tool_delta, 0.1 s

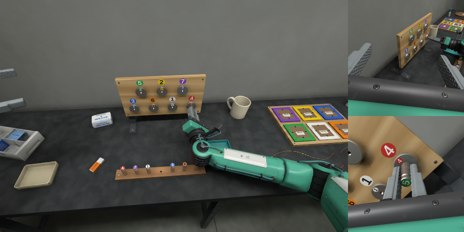R 80 502 504, -7 0 100, 75 66 5, 15. L -410 254 342, 78 17 61, 58 19 -79, 110. Camera 630, 0 73 69, 100 0 0

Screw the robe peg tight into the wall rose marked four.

R499501500499500556485 L500500500500500500500
